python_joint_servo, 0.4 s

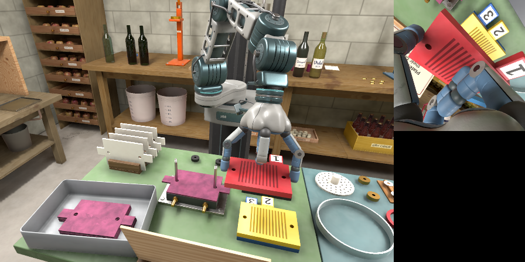R joints 28 -62 23 94 16 45 -68, 643 122 162, 34 -1 -94, 3 100 0, 137, tips 0 -79 157, -23 0 97, 0 77 157, 14 0 130. Torso joints 545. Base. Camera 1117 76 510, -86 -19 -48, -22 98 1
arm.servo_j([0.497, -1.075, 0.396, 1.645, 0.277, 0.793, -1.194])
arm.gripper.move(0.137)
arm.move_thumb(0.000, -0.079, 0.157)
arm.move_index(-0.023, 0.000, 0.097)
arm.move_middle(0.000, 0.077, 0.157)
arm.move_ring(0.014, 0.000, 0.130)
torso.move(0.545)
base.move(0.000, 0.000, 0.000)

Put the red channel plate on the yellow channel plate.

arm.servo_j([0.459, -1.093, 0.614, 1.574, 0.268, 0.654, -1.106])
arm.gripper.move(0.123)
arm.move_thumb(0.000, -0.071, 0.158)
arm.move_index(-0.024, 0.000, 0.098)
arm.move_middle(0.000, 0.062, 0.158)
arm.move_ring(0.017, 0.000, 0.128)
